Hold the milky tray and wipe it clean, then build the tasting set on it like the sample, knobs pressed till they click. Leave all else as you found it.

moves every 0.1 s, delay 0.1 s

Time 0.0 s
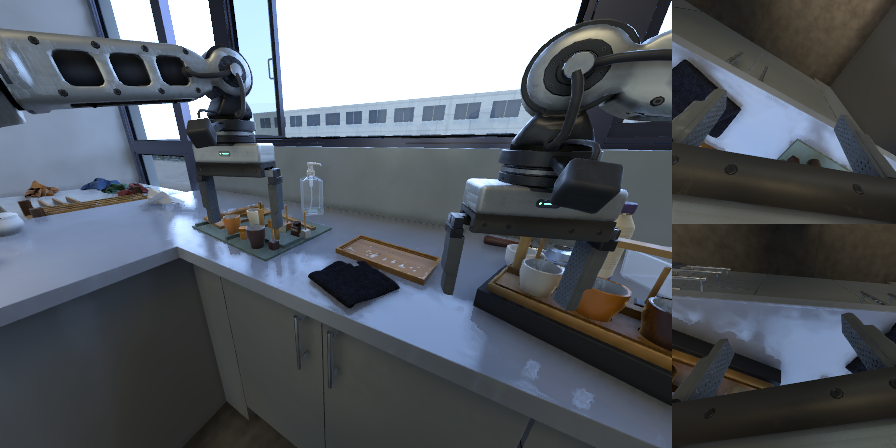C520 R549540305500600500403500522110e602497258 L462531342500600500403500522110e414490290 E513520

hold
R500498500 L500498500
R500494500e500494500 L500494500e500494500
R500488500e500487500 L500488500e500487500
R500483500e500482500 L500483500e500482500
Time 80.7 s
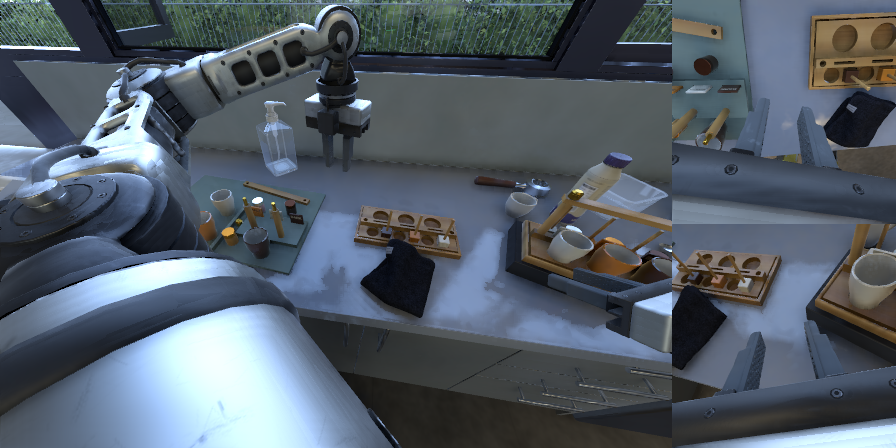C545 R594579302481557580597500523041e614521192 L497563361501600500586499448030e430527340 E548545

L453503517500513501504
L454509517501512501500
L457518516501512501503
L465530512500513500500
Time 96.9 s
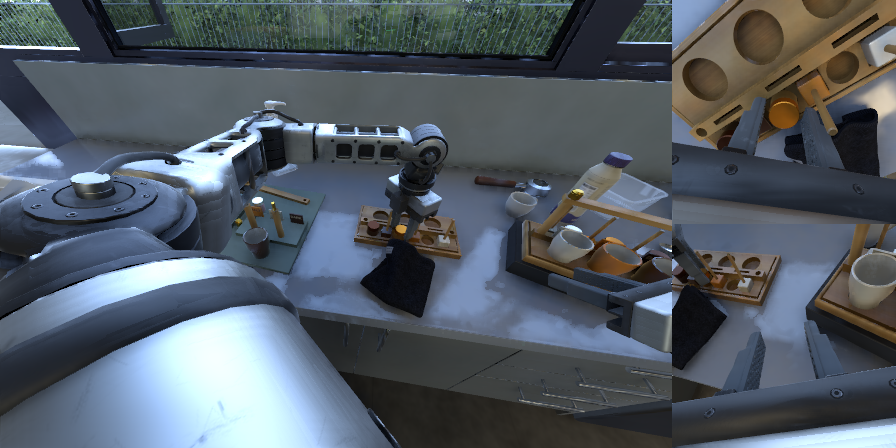C545 R594579302481558580597500523041e613521191 L541600346500600500550500414037e468544347 E548545

hold
hold
L500495500
L499487500
L498470501500499500500
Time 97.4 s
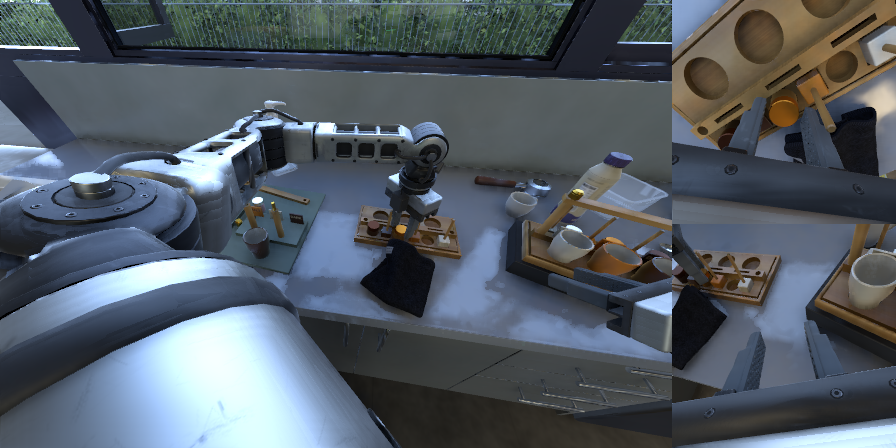C545 R594579302481558580597500523041e613521191 L540597346500600500550500414037e468543348 E548545

L495455502500498500500
L485452504500496500500
L473458507500494500500
L461473511500493500500
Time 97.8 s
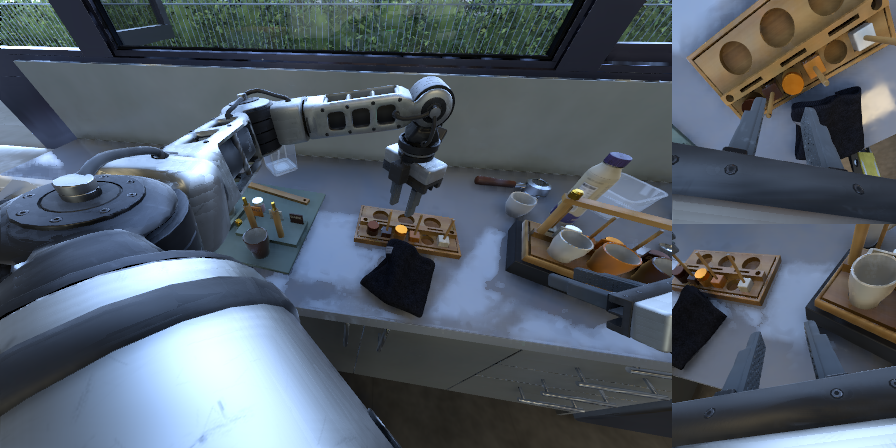C545 R594579302481557580597500523041e613521191 L534578348500600501555500417037e462536349 E548545

L453488514500493500500
L448497515500492500500
L447500515500492501500
L447501515499493501500
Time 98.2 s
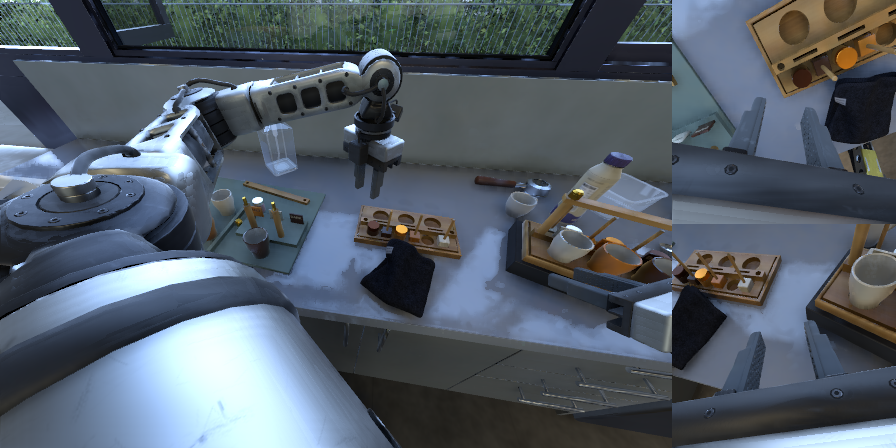C545 R594579302481557580597500523041e614521191 L512575354500600501565500424037e441533345 E548545

L448500515499493500500
L448500515500492500500
L447500515500492501500
L447500515500492501500
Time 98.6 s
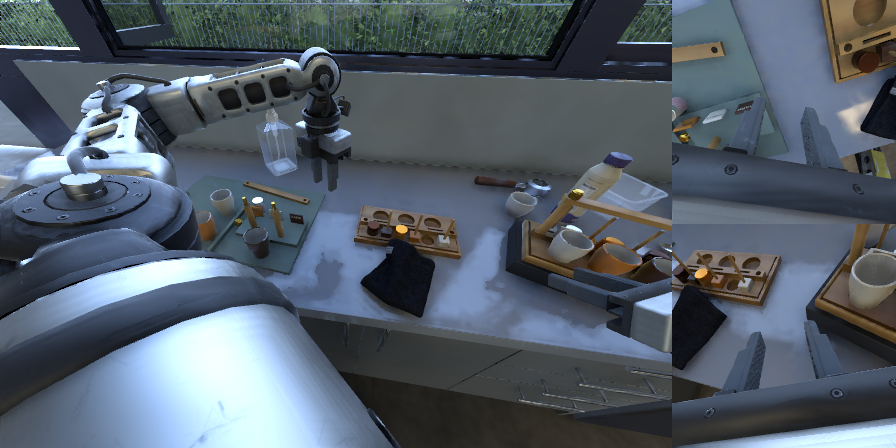C545 R594579302481557580597500523041e614521191 L489575361500600500573500432037e422529335 E548545

L447500515500492501500
L448500515500493500500
L447500515500493500500e475493474
L448503515500492500500
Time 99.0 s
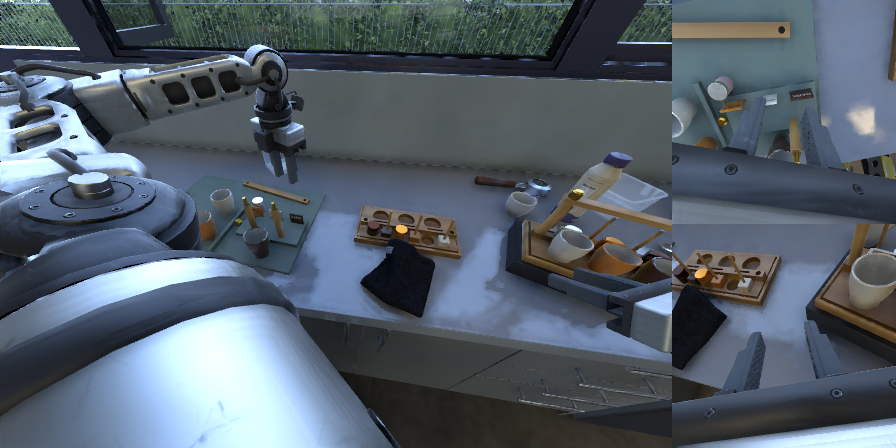C545 R594579302481557580597500523041e614521191 L465575368500600500581500441037e408525323 E548545

L450507515500492501500
L460520512500493501500
L472533508500495500500
L484534504500497500500
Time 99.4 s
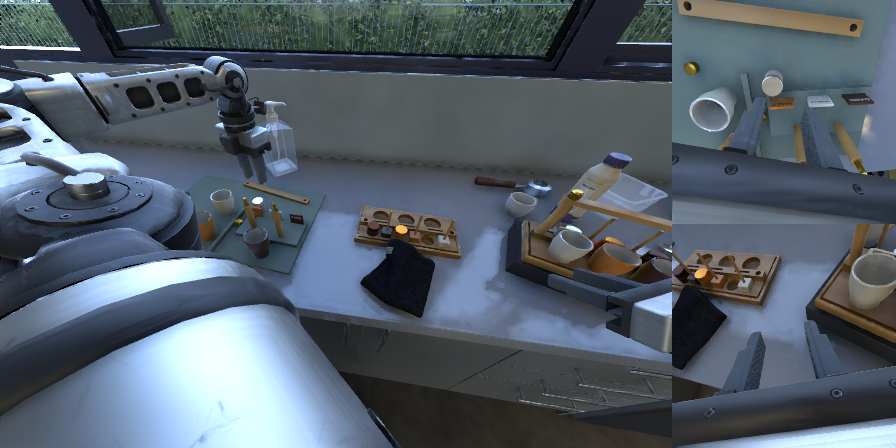C545 R594579302481558580597500523041e614521191 L448584373500600500586499449037e403523316 E548545

L494526502
L499514500
L500505500
hold
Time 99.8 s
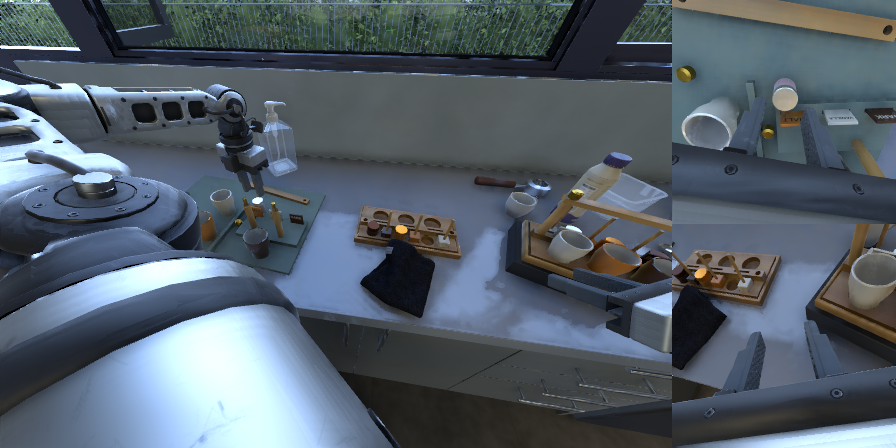C545 R594579302481558580597500523041e614521191 L446591373500600500587500450037e403523316 E548545

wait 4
L501500500
hold
hold
hold
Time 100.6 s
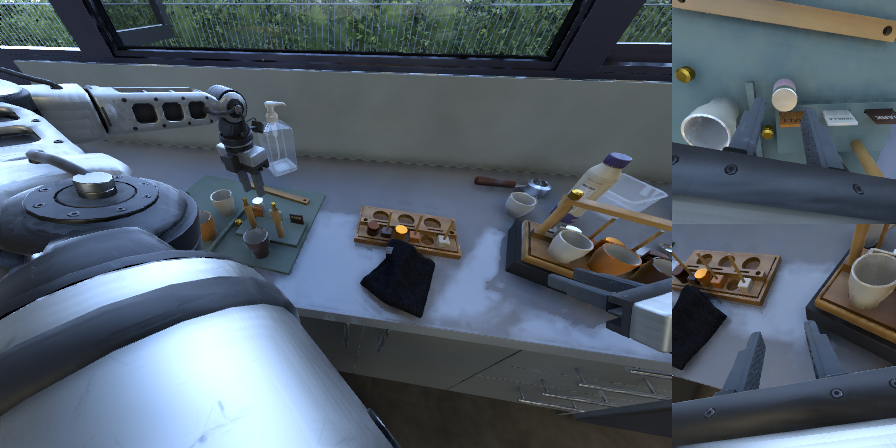C545 R594579302481558580597500523041e614521191 L446591373500600500587500450037e404523317 E548545

L501510499
L501519499
L501519500
L500514501
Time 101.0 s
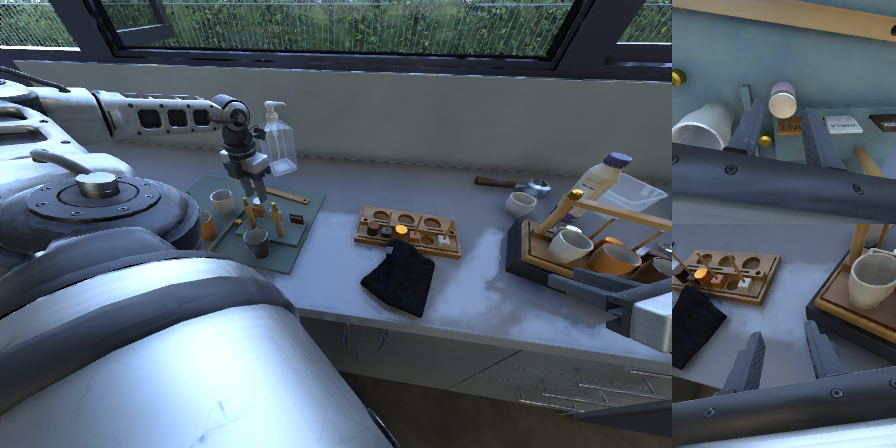C545 R594579302481558580597500523041e614521191 L447597373500600500587500450037e404523318 E548545

L500508500
L500504500
hold
hold
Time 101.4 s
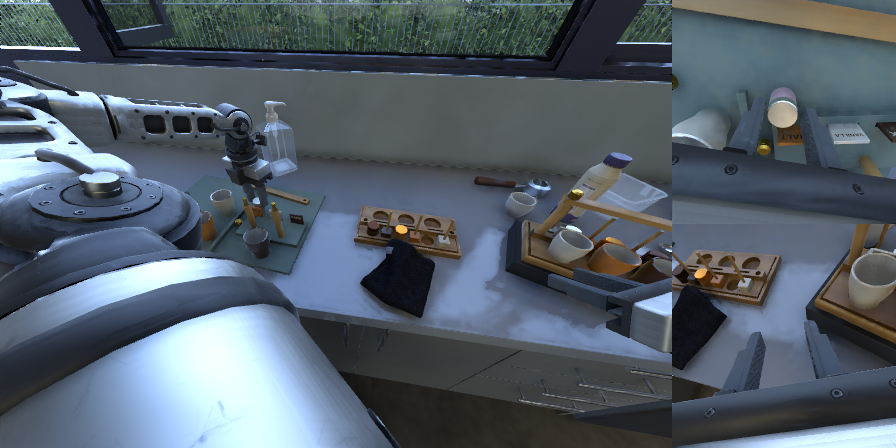C545 R594579302481558580597500523041e614521191 L447600373500600500587500451037e405523318 E548545

L500500500501500500479
hold
hold
hold
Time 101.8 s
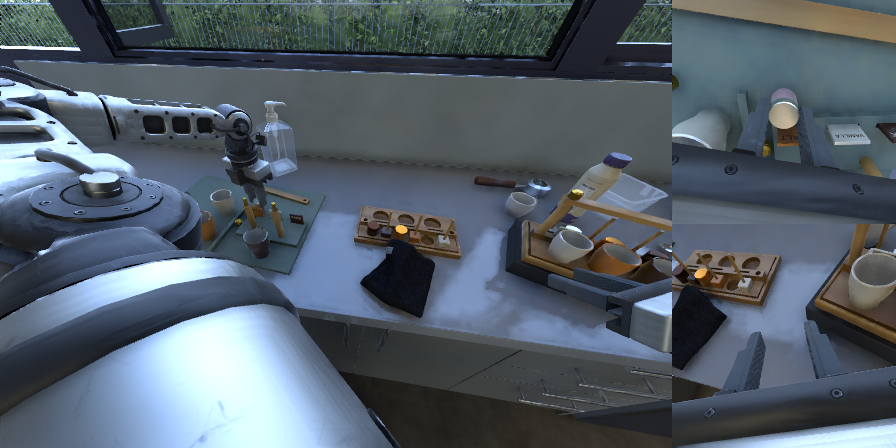C545 R594579302481558580597500523041e614521191 L447600373500600501587500450028e405523318 E548545

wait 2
L500494500e499504499
L500486500
L500471500
L501458499
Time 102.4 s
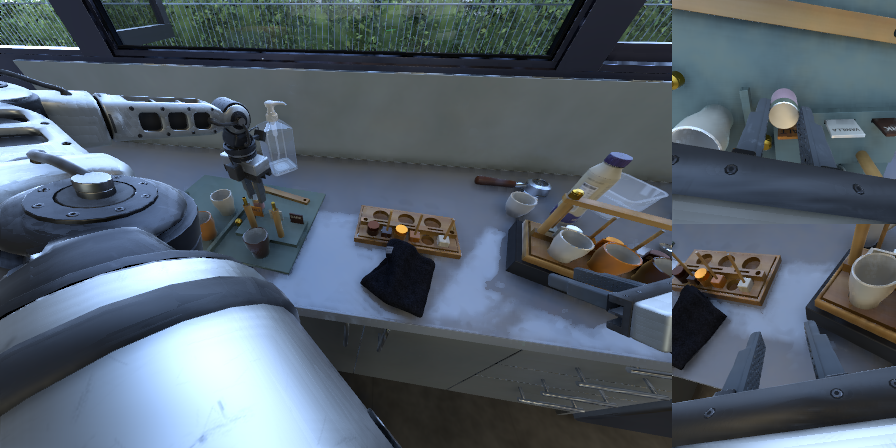C545 R594579302481558580597500523041e614521191 L447593373500600501587500451028e403523316 E548545

L505451498499502500500
L512450497499505500500
L524457493500507501500
L536466490500508501500
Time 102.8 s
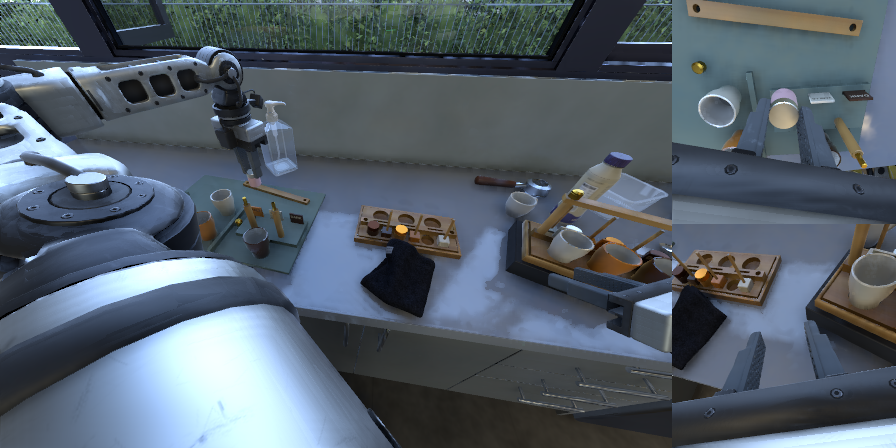C545 R594579302481557580597500523041e614521191 L452572372500600501583500445028e404523318 E548545

L545478488499508500500
L550488487499508500500
L553496486500509500500
L553500485500509499500
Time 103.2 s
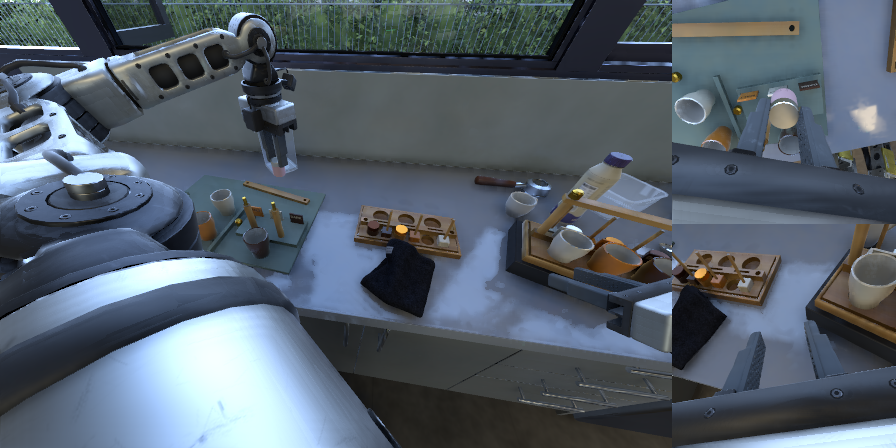C545 R594579302481558580597500523041e614521191 L473565366499600500576501435028e414526329 E548545

L553501485500508499500
L553500486500508499500
Re500500499 L553500486500508500500e540506525
L552500485500508500500
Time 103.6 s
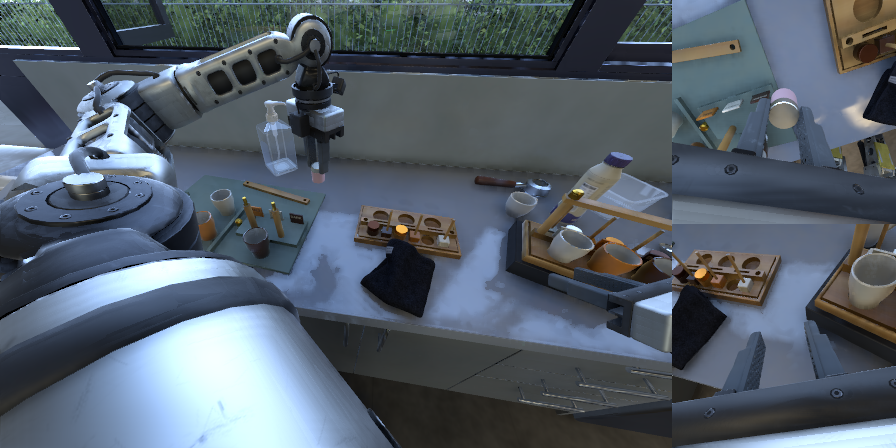C545 R594579302481558580597500523041e614521191 L497565359500600500567500426028e430531340 E548545

L552500485500508499500
L552500486500508499500
L553500486500509500500
Re500500499 L553500485500509500500e548495509
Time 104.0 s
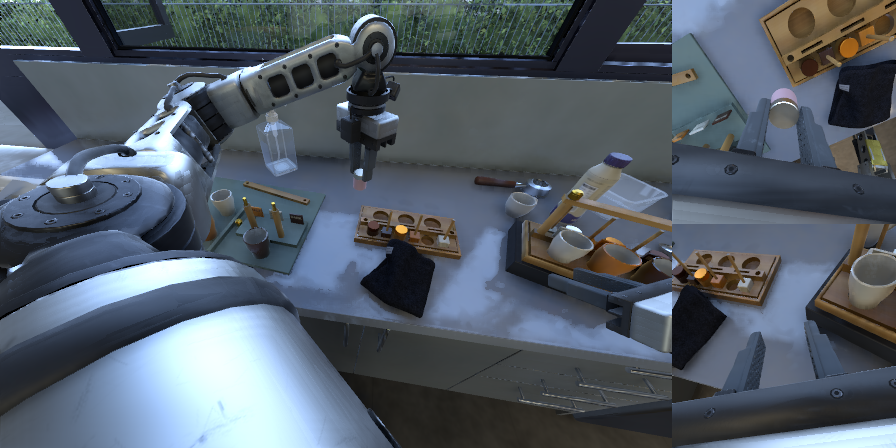C545 R594579302482558580597500523041e614521191 L520565353500600500557501418028e451533348 E548545

L552501485500508499500e546489506
L552501486500508499500e546489502
L551507486500509499500e547494499
L548516487500509499500e544501496
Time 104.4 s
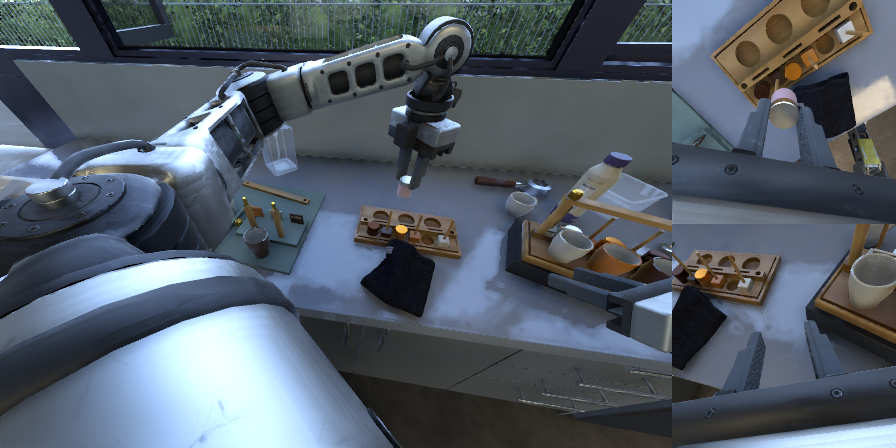C545 R594580302481557580597500523041e614522191 L543567346500600500545500411028e472529349 E548545

L540529489500508500500e536510494
L531539492500507499500e527516494
L519546495500505499500e512518496
L508547498500503499500e503518498
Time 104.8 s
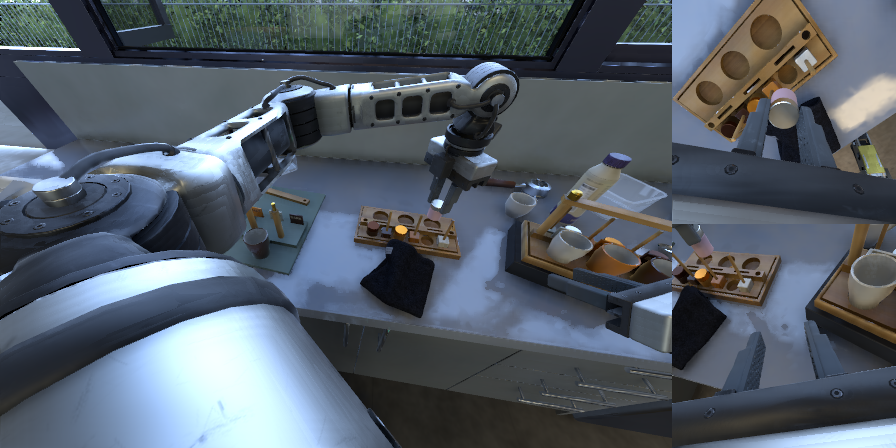C545 R594580302481558580597500523041e614521191 L557582342500600500536500407028e485534346 E548545

L502538500e499516499
L500525500e498512499
L499513500e500508499
hold
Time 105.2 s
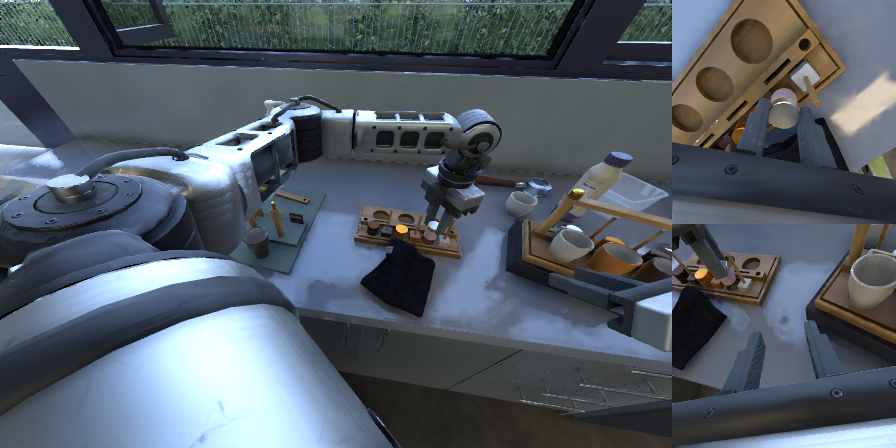C545 R594579302481557580597500523041e614521191 L557594342501600500535500406028e485540346 E548545

hold
L500500500
hold
L500503500
L500505500501500500500
L500505501
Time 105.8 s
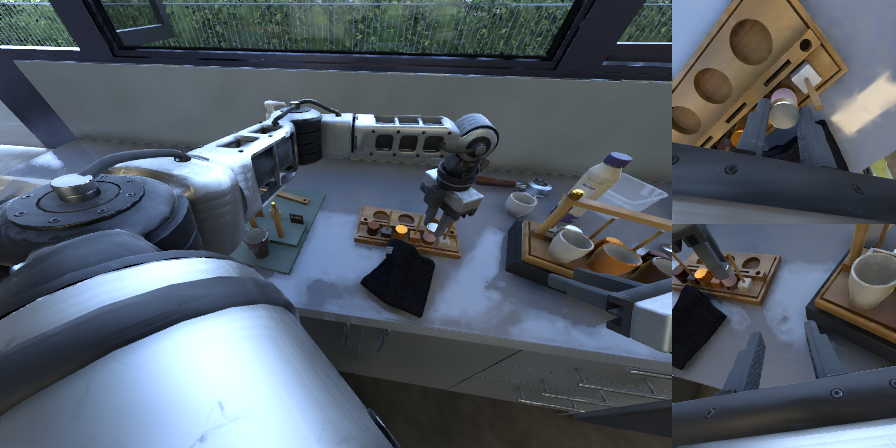C545 R594579302481558580597500523041e614521191 L557595342501600500535500406028e485540345 E548545

L500505500
L500505500
L500505500
L500505500
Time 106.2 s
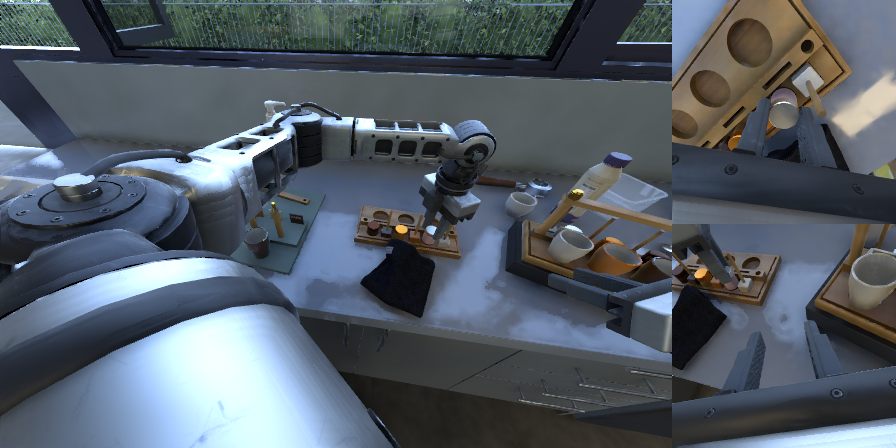C545 R594579302481558580597500523041e614521191 L557597342501600501535501406028e485541345 E548545

L500505500
L500505500
L500505500
L500504500
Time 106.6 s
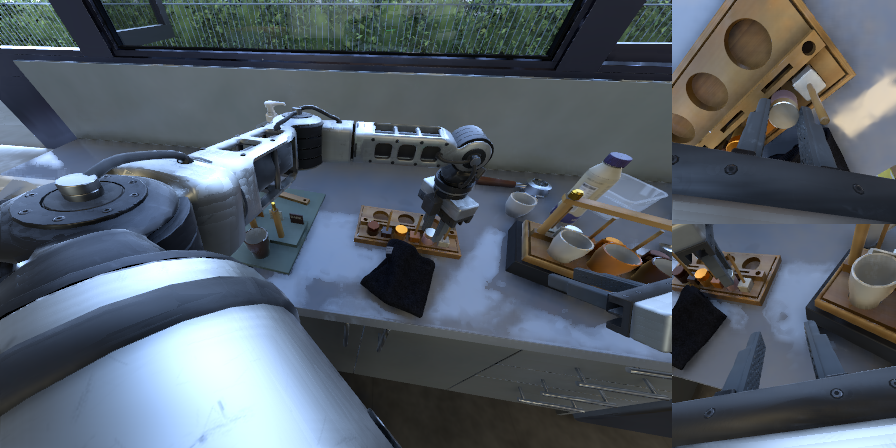C545 R594579302481558580597500523041e614521191 L557599342501600501535501406028e485542345 E548545

hold
hold
L499501500500500500510
L499501500500500500509
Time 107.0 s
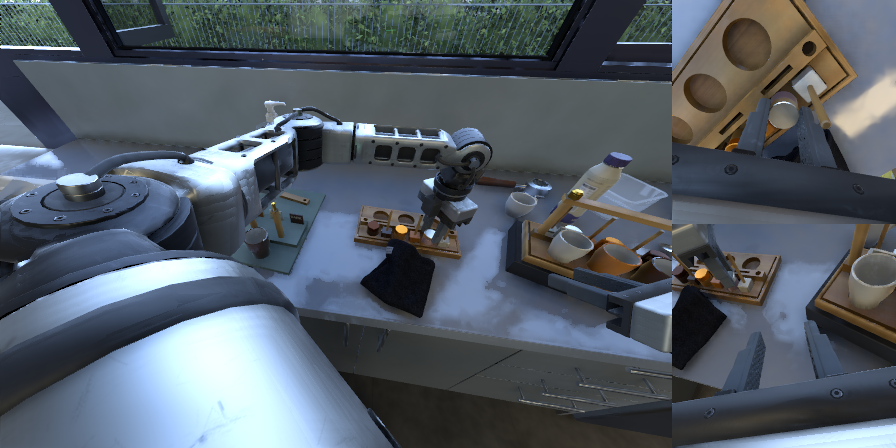C545 R594579302481557580597500523041e614521191 L557600342501600501535501406038e485542345 E548545

hold
hold
L500499500
L500493500
L500482500
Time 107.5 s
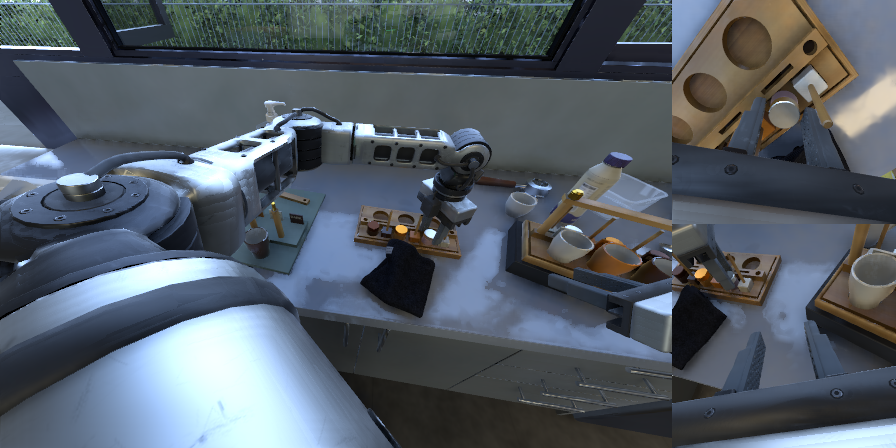C545 R594579302481558580597500523041e614521191 L557599342501600501535501406037e485542345 E548545

L498466500
L493453501500500500503
L482451501
L470457501
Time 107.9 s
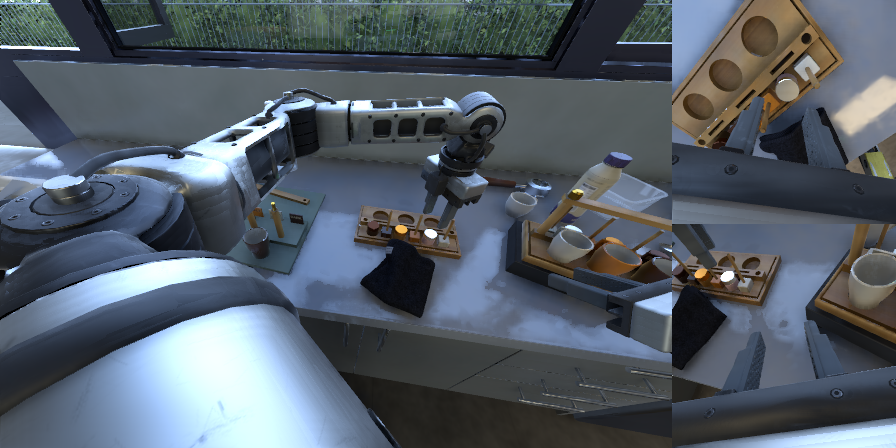C545 R594579302481557580597500523041e613521191 L553581343501600501535501406040e481534347 E548545

L458470502
L450482502499500500503
L446492503
L444498503500500501503
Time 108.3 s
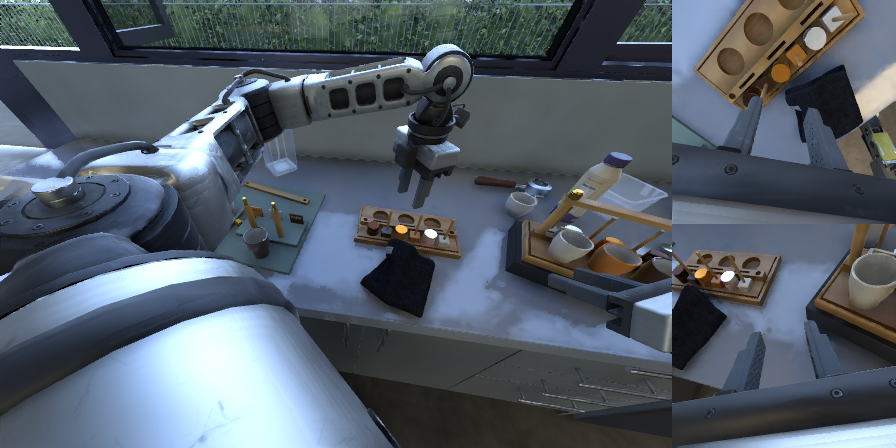C545 R594579302481557580597500523041e614521191 L533571344502600501535500406043e461531349 E548545

L443501502
L444501502
L444501503
L444501503499500501504
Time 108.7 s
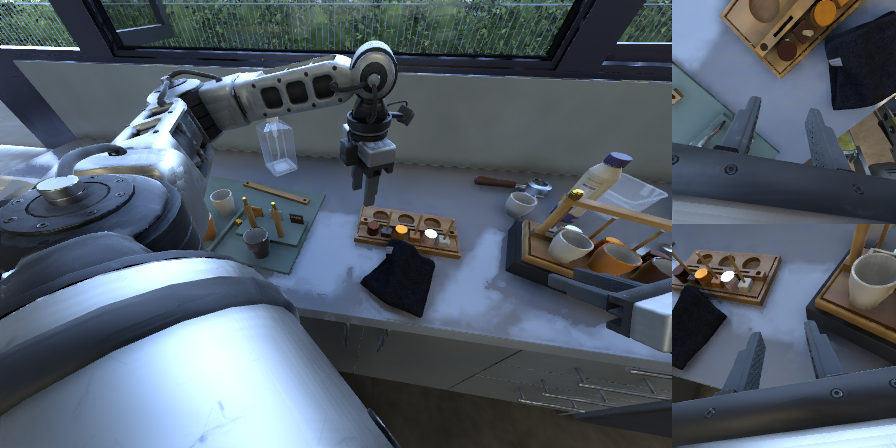C545 R594579302481557580597500523041e614521191 L508571345501600501535501406046e437530343 E548545

L444501502
L444501502
L444500503
L444500503500500501504e457495459
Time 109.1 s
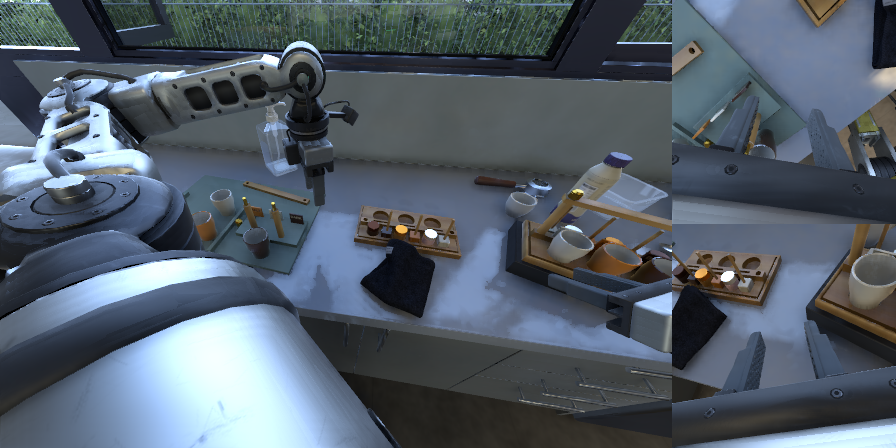C545 R594579302481557580597500523041e614521191 L484572346501600500535500406050e414527329 E548545

L444500502
L445500502500500501503
L444500502
L444500503e478499455
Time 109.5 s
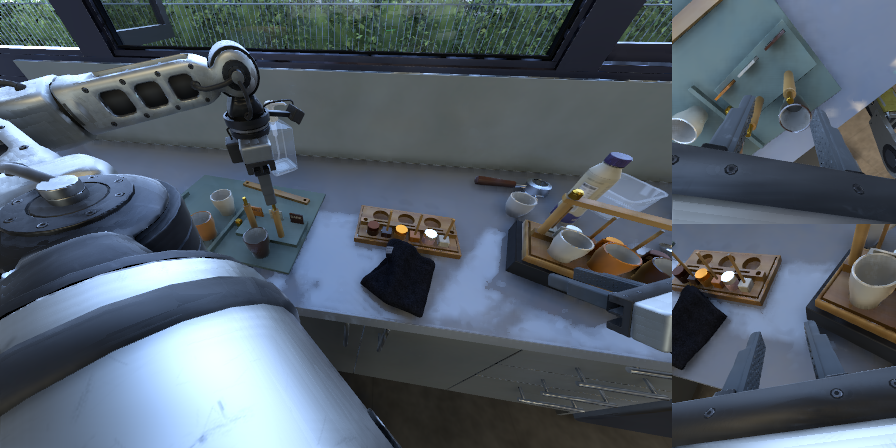C545 R594579302481557580597500523041e614521191 L459572347501600501535500406057e398525308 E548545

L445500503e483501458
L445501503500500501504e487500461
L445504503e490502464
L447509502
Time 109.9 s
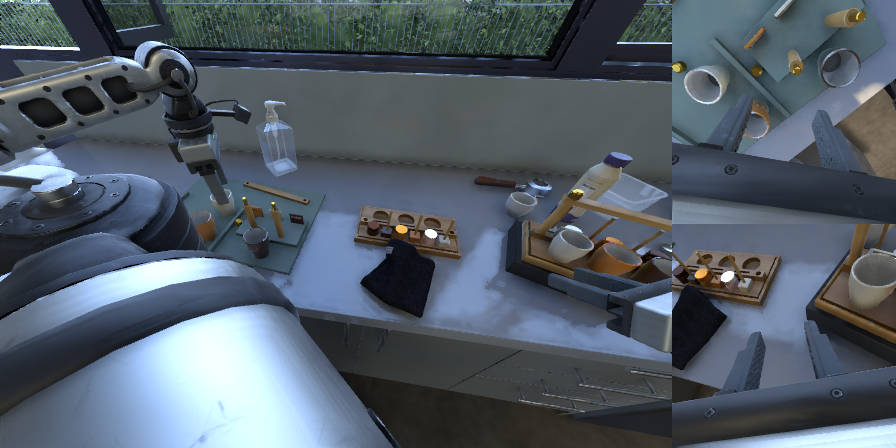C545 R594579302481557580597500523041e614521191 L435573348501600501535500406061e392526290 E548545

L454519502
L464526502
L479526501
L491522500500500501503e499506496
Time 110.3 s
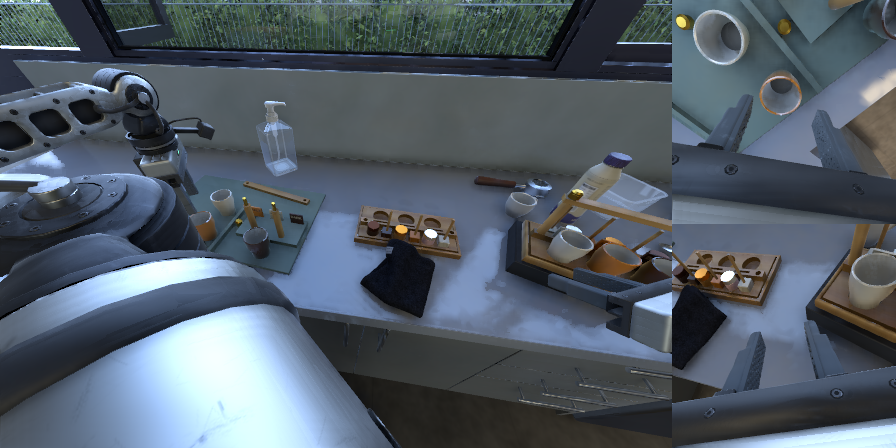C545 R594579302481558580597500523041e614521191 L419582349501600500535500406061e391527282 E548545

L498512500
hold
hold
hold
hold
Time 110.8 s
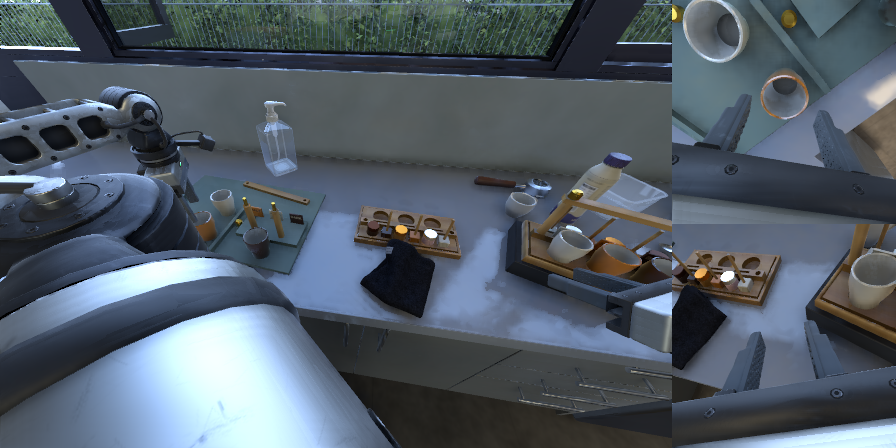C545 R594579302481558580597500523041e614521191 L418586349500600500535500406064e391528282 E548545

L501512501
L501524501
L501524501
L501518500
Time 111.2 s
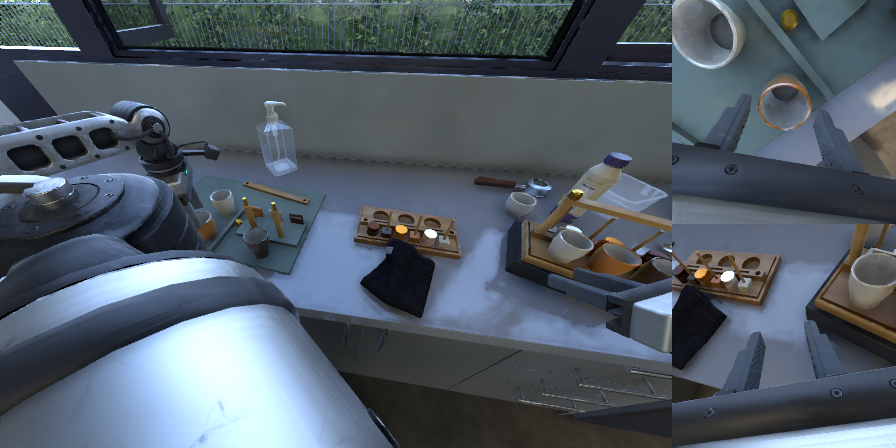C545 R594579302481558580597500523041e614521191 L419593349500600500535500406064e391529283 E548545

L501511500
L500505500
hold
hold
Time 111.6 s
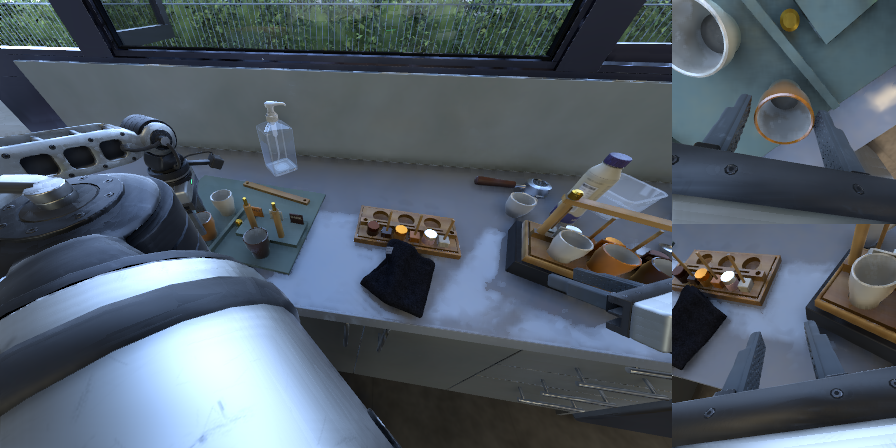C545 R594579302481558580597500523041e614521191 L419596349500600500535500406064e391529284 E548545

L500500500500500500477
hold
hold
hold
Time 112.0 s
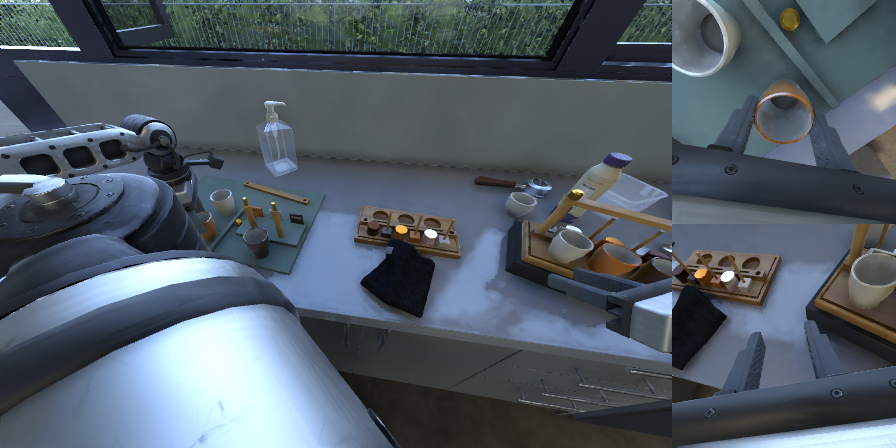C545 R594579302481557580597500523041e614521191 L419596349500600500535500406052e391529284 E548545

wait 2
L500494500e500502500
L501486500500501500500e499501497
Re500501500 L506472500500504500500e500497500
Re500501501 L512460501500507500500e501493504
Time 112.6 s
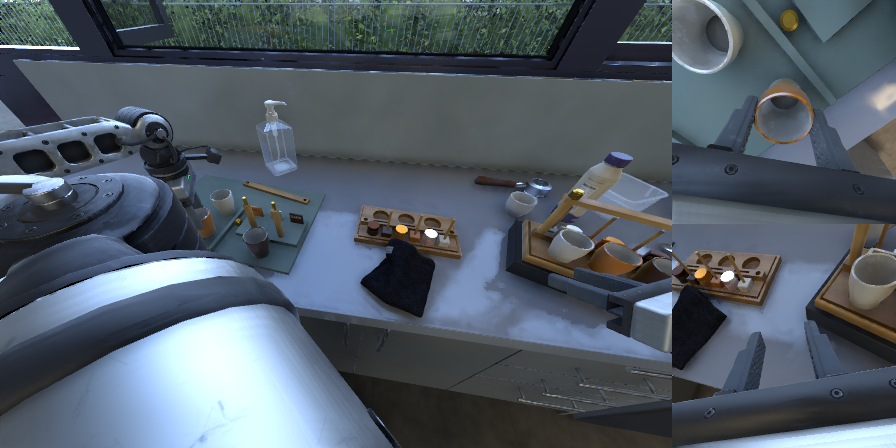C545 R594579302481557580597500523041e614521191 L420589349500600501533501405052e391529283 E548545

L519454502500509500500e502493510
L524453502499511500500e503493517
L530456503499512500500
L535460503500513500500e507482526
